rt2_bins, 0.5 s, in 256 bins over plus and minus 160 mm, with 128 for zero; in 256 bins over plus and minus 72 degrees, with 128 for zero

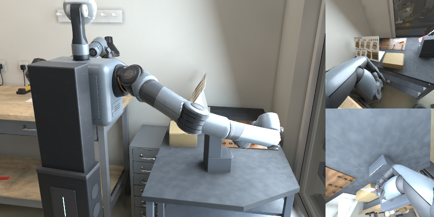R 275 -622 171, 88 45 -13, -32 37 -87, 0, tips 16 42 123, 24 53 125, 6 44 69, -13 41 61. L 420 -18 342, -26 -19 -95, -78 62 9, 0, tips 24 -44 80, 23 -47 124, 6 -44 75, -13 -40 67. Base. Camera -1002 -605 723, 91 24 -33, 25 -97 0

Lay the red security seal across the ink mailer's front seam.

0 165 130 159 85 101 130 255 128 128 128 128 128 128 128 128 128 128 128 128 128 128 128 128 128 128 255 128 128 128 128 128 128 128 128 128 128 128 128 128 128 128
